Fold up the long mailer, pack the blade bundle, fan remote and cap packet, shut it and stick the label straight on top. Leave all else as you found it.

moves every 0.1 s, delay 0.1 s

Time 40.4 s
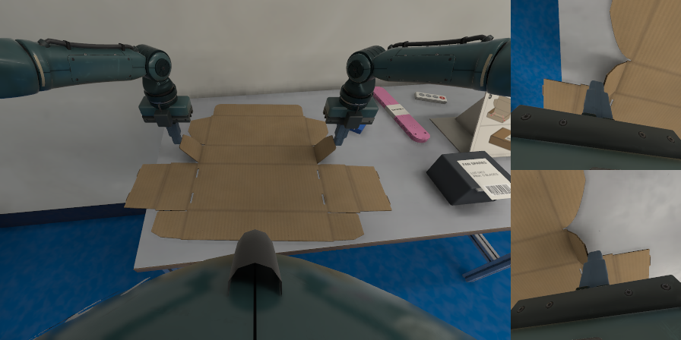C549 R558611372501600500600499499000e592528312 L455610373499600500600501500000e419530313 E500550

R470505500 L530505499
R471508500 L528508500
R473514500 L527514500
R476517500 L525517500
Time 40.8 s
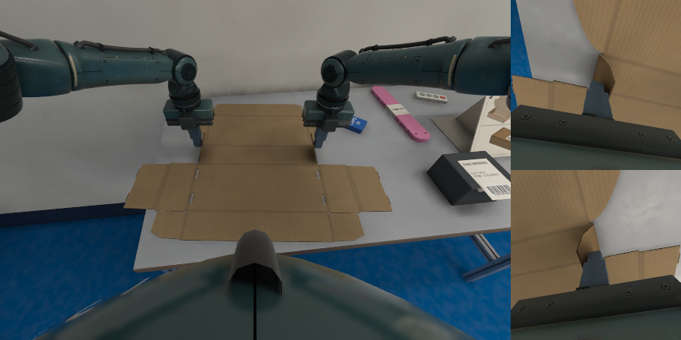C549 R546614372500600500600500499000e584531315 L467613373500600500600500500000e427533316 E500550

R479519500 L521519500
R482519500 L518519500
R488516500 L511516500
R495510498 L505510498
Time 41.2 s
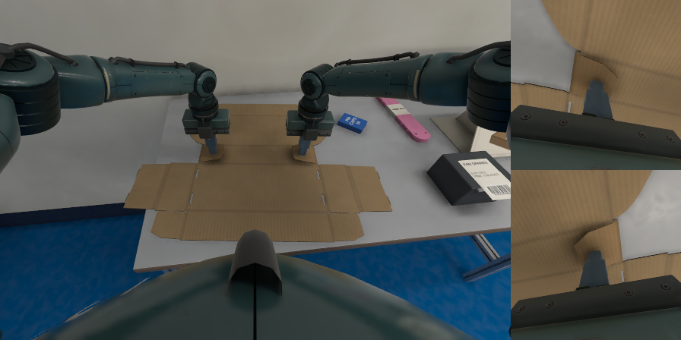C549 R538622372500600500600500499000e578536317 L476621373500600500600500500000e433538317 E500550

R497507488 L502507489
R497507477e512490496 L502507477e486490498
R498508468 L502507468
R499507466 L502507466
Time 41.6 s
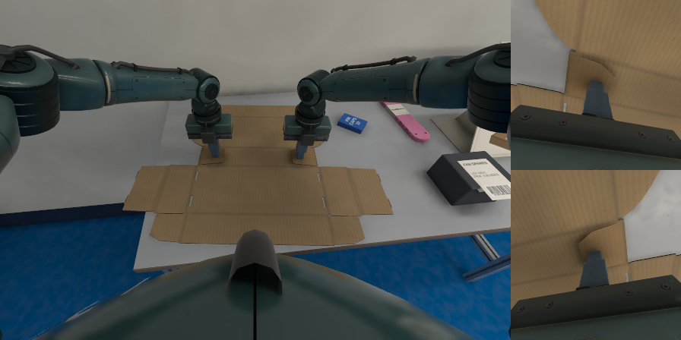C549 R537622368500600502600500499000e582532316 L476621369500600501600500500000e429534317 E500550

R499507467 L502507467498501499500
R499507469 L502507469
R499507478 L502506479
hold
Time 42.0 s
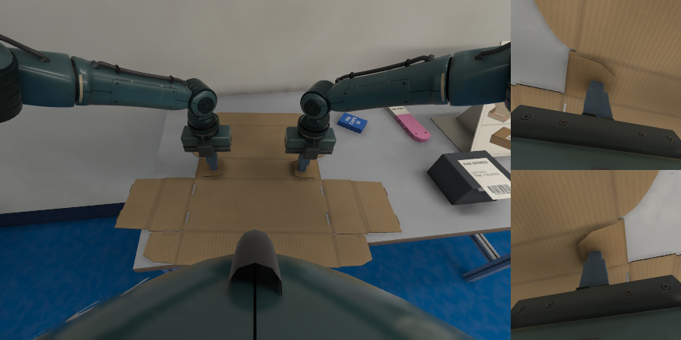C549 R537621356500600502600500499000e587528314 L476621357500600501600500500000e423530315 E500550

L501506496
hold
R498504496498500500540 L502503496499501500540
R495487490498500500540e501488498 L505488490499503500540e499488499
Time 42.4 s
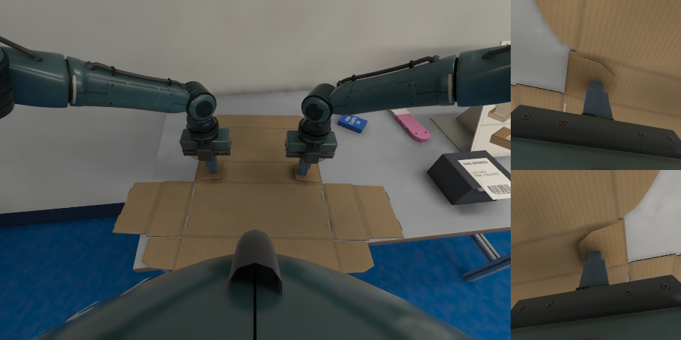C549 R537621355500600502600500499000e587528314 L476621356500600501600500499000e423530315 E500550

R490470484499500501540e504477495 L508472483499506500540e496476496
R490470482500500500540 L508470476502513502540
R491484481500500500540 L507482468503521503536
R491497480499500500540 L509493460504529504500
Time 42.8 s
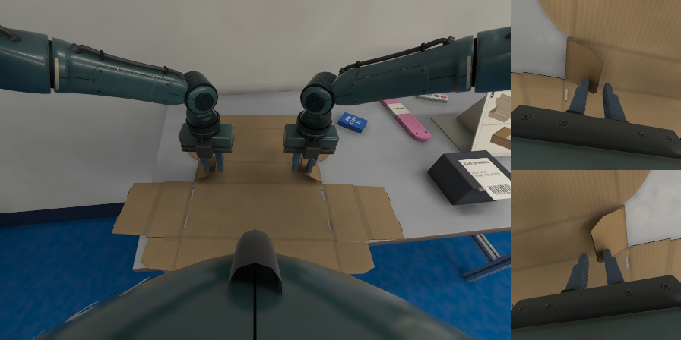C549 R534612349500600501600500499035e588521312 L478612348498600503599502486033e421521313 E500550

R490501479499500500540 L511497455504534505500
R488503477499500500540 L512498451505537505500e505483498
R488504478500500500540 L511499451505537505500
R489505480500500500540 L511500451505537505500
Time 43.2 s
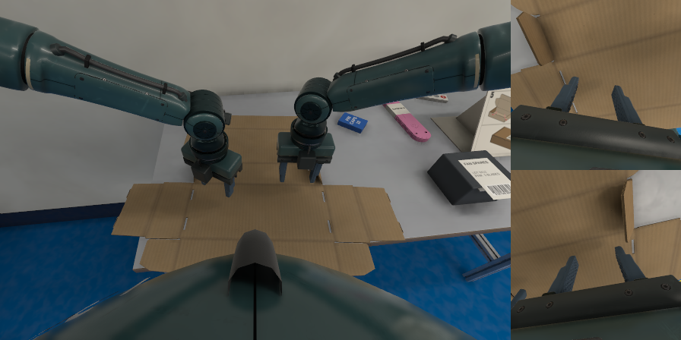C549 R529613340500600500600500499071e587520312 L483610330495599511580511441056e423515312 E500550

R491508481500500500535 L512501451505537505500
R493519485e491506504 L512501451505537505500e525490504
R494530488e493518506 L512501451505537505500e531491504
R497530494e498526505 L512501451505537505500
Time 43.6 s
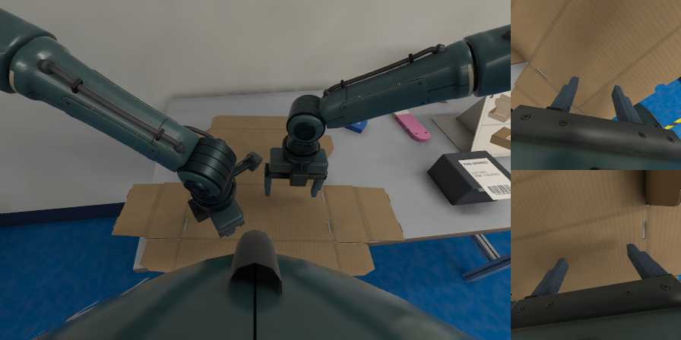C549 R525618333500600500600500499107e584523314 L487611309496598521538521410056e433511313 E500550

R499523498 L512500454505534505500
R500512500 L508500471503522503500
L503501490
hold
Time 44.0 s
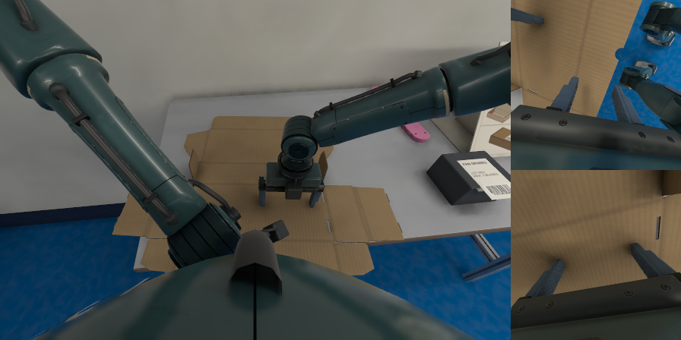C549 R525624333501600501600499499110e584527315 L491611295501596528499528404056e443511315 E500550

hold
hold
hold
hold
L500501502
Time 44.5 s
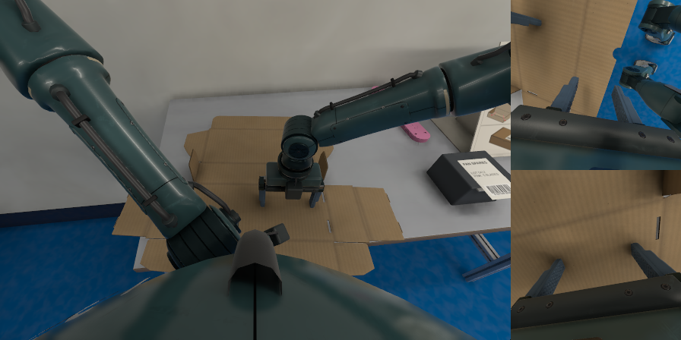C549 R525624333501600501600499499110e584527315 L491611295501596527500527404056e443511315 E500550

hold
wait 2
L499514501
L499527502500501500500
L499532503
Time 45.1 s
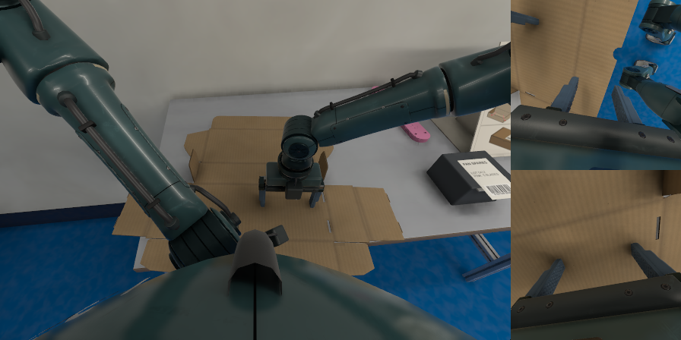C549 R525624333501600501600499499110e584527315 L491616295501596527499527404056e444516316 E500550

L499527506
L499517511
L500504515e497496499
L500488514
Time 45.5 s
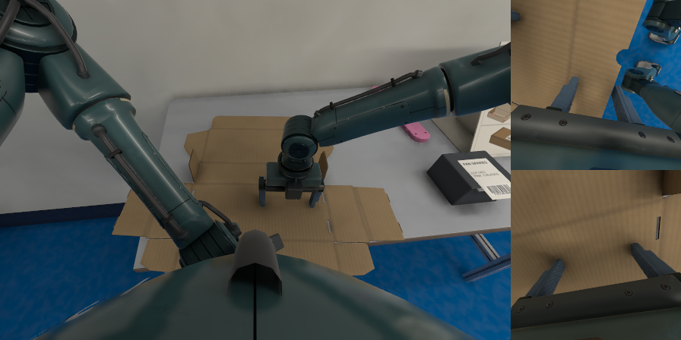C549 R525623333501600501600499499110e584527315 L491623298501596527498527404057e444521317 E500550

R500512500 L501475513501500500500
L502469516
L503468519
L503471524
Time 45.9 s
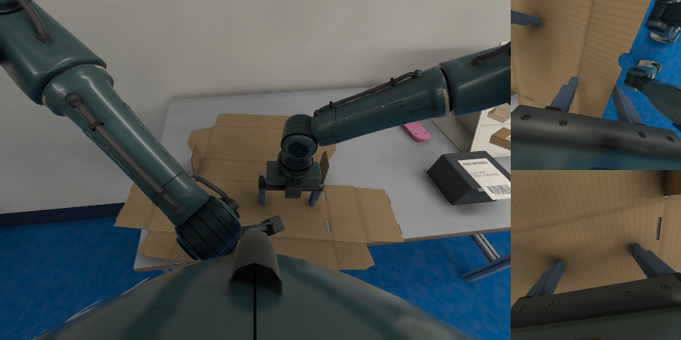C549 R525623333501600501600499498110e584527315 L491613303500596527498527404056e440510314 E500550

L502476526
L501484529
L501490532e490490494
L501498534499501500500e494496497
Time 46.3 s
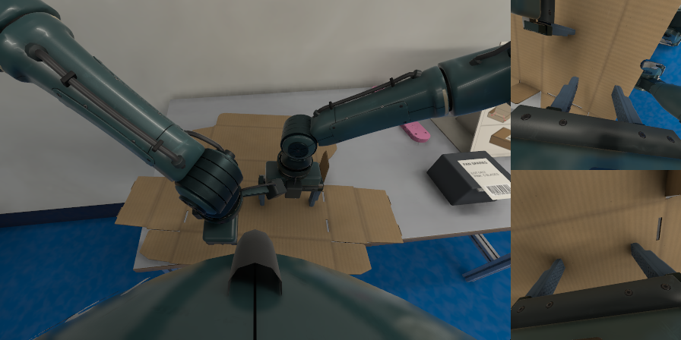C549 R525623333501600501600499498110e584527315 L491605314500596527499527404056e434503311 E500550

L500505534498500500500
L500513532495500500500e492517506
L501519528493500500500e489530510
L500522522493500500500e492532510
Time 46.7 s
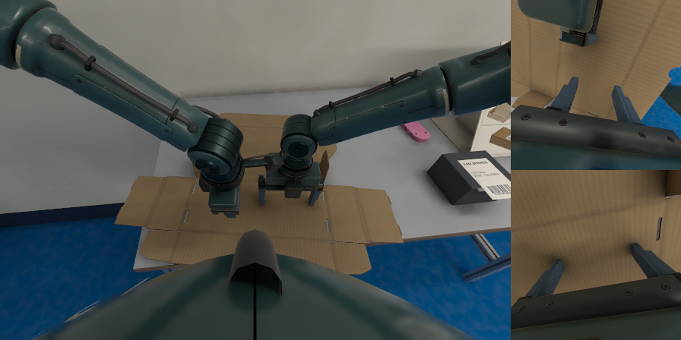C549 R525623333501600501600499498110e584527315 L491609327500598521498521402056e431510312 E500550

L500522516494500500500e496523507
L500519511496500500500e501518505
L501516508497500500500e498517504
L500509505e498511502
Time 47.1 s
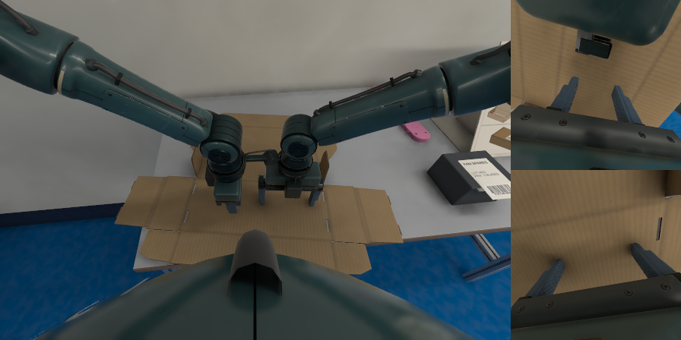C549 R525623333501600501600499498110e584527315 L491617332500599514498514401056e430519315 E500550

L500504502e499505501
L500501501
hold
hold
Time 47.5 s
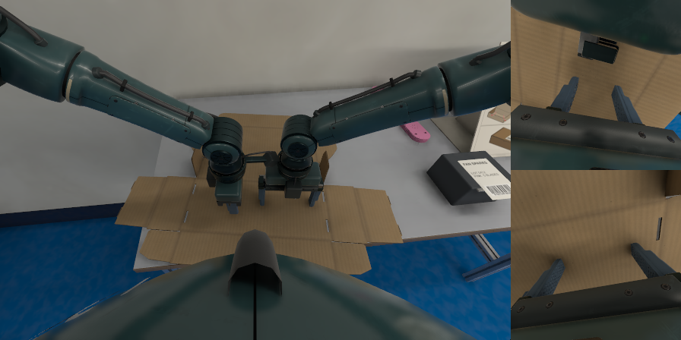C549 R525624333501600501600499498110e584527315 L491618332500599514498514401056e430520315 E500550

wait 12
L500501500
hold
hold
hold
L501485491
L500470480
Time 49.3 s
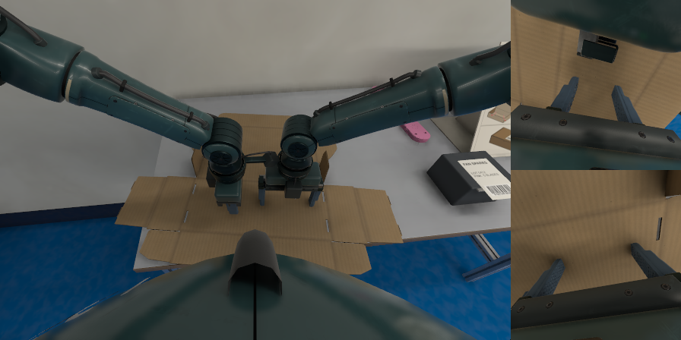C549 R525624333501600501600499498110e584527315 L491618332500599514498514401056e430519315 E500550

L499466470
L495473465498499500500
L489478467497495500500e487480489
L481482472496489500460
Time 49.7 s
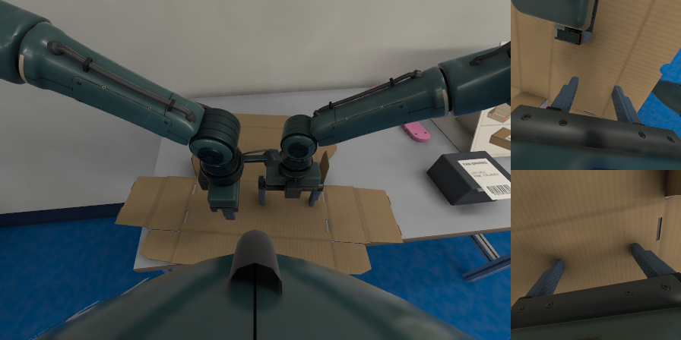C549 R525624333501600501600499498110e584527315 L490605319500599513499513401056e425510311 E500550

L477487480495482500460
L474492487495476500460
L469495489495468500460
L464496489495462500465e469495481
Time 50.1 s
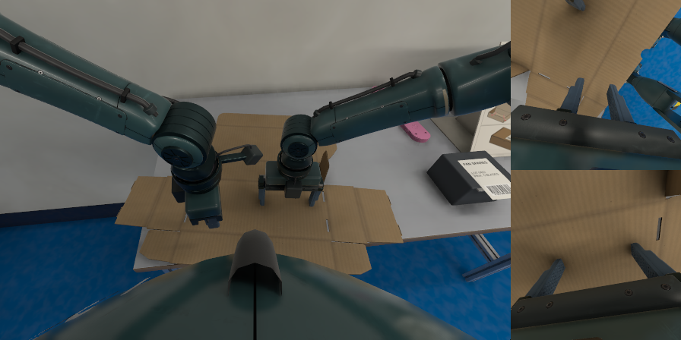C549 R525623333501600501600499498110e584527315 L480600311498600508527508404030e414507305 E500550

L462497490495459501500e463500479
L462498491494458501500e458512477
L462499490494458500500e453524473
L462500490494459500500e455526469
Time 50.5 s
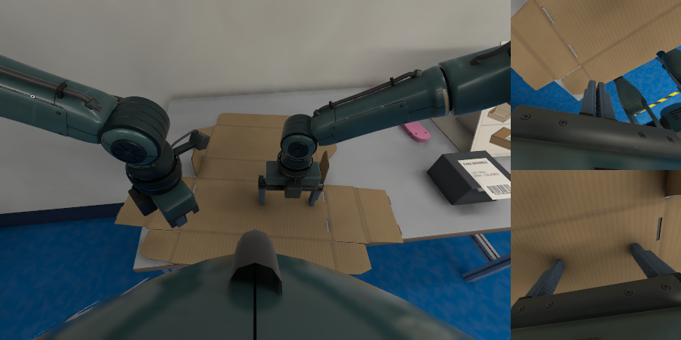C549 R525623333501600501600499498110e584527315 L464598306496600499576502436000e397511295 E500550

L463503490495462501500e459529467
L465506490495466501500e462530464
L468510490495472501500e470528466
L472515490495479501500e478523471
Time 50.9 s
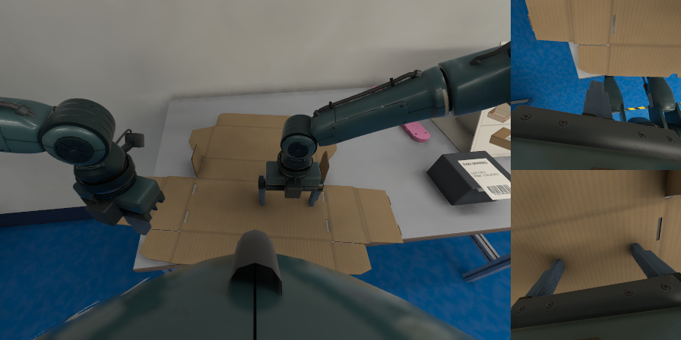C549 R525623333501600501600499498110e584527315 L449599302499600491599499483000e381523280 E500550

L478528485494488501500e485526479
L486539479494495501500
L505542477e502523508
Re500507501 L523536482501500501500e512522524
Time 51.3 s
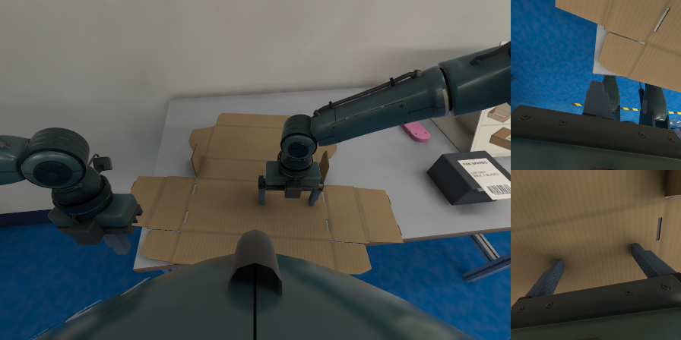C549 R525623333501600501600499498110e584527315 L441612294500598483600500499000e377532276 E500550

L527524501509500500500
L519512521516500500500
L506505537518500500500
L497502544516500499500
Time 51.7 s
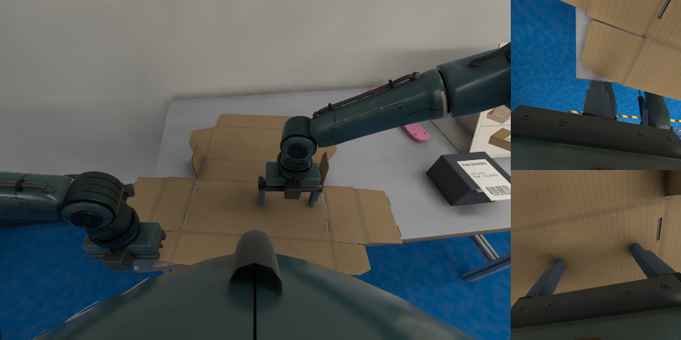C549 R525624333501600501600499498110e584528315 L450621297500600498600500498000e382538284 E500550

L496502547511500499500
L502501546506500500500e510496515
L515500541499500500500e521494529
L527500533494500500500
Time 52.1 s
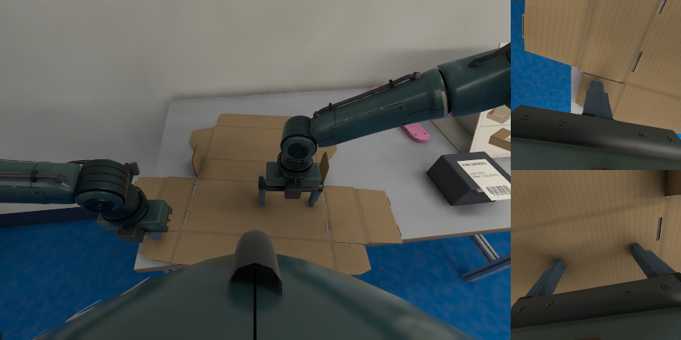C549 R525623333501600501600499498110e584527315 L450621315500599511600500499000e386536289 E500550

L537500520490500500500
L541501508488501500500
L538500495489500500500
L531500484492500500500
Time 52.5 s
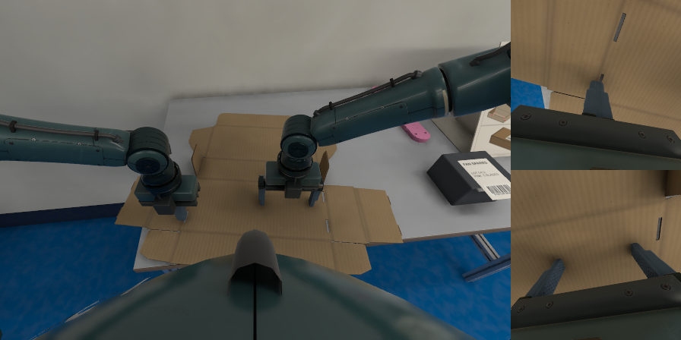C549 R525624333501600501600499498110e584527315 L466621322500600496600500498000e400537303 E500550

L524500478495500500500
L518501478497500500500e512501508
L510501486e508498505
L504501495e503498502
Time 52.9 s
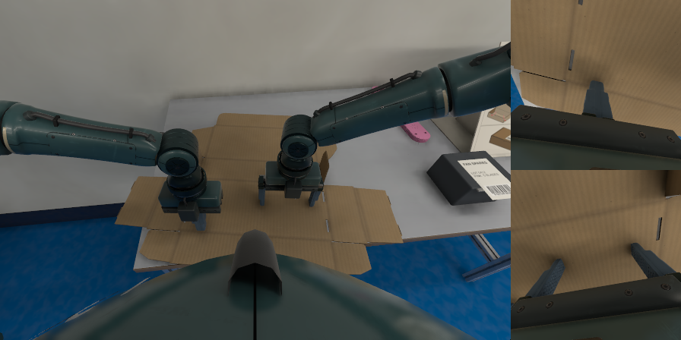C549 R525623333501600501600499498110e584527315 L475621313500599490600500498000e406538307 E500550

hold
hold
L500500501
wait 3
L505489493505503500540
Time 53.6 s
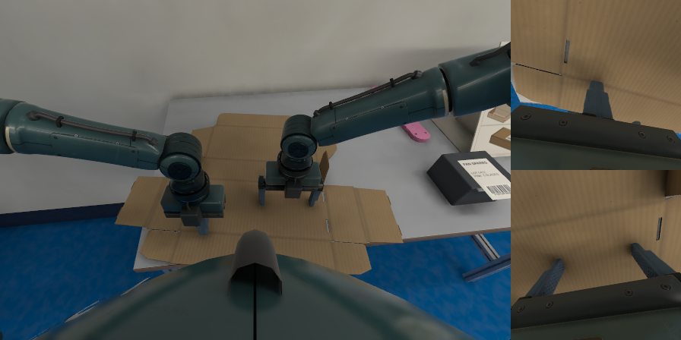C549 R525624333501600501600499498110e584527315 L475621313500599490600500499000e406538307 E500550

L509478487509507501540
R501512496499498501500 L510480486509514502540
L509489489507521503540
R501512495499497501500 L510495490506528503540
